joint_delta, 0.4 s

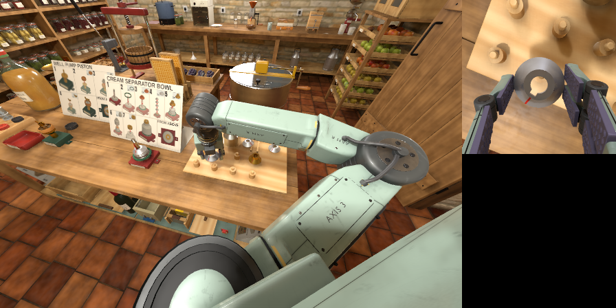R joints 85 102 -77 133 -88 83 64, 622 -110 115, 30 -8 -95, -23 -97 1, 56. Torso joints 589. Base. Head -22 48. Camera 229 -30 556, 62 -25 -74, -38 -93 0

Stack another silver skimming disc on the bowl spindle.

R325543487413515506559494 B500500500 E501500
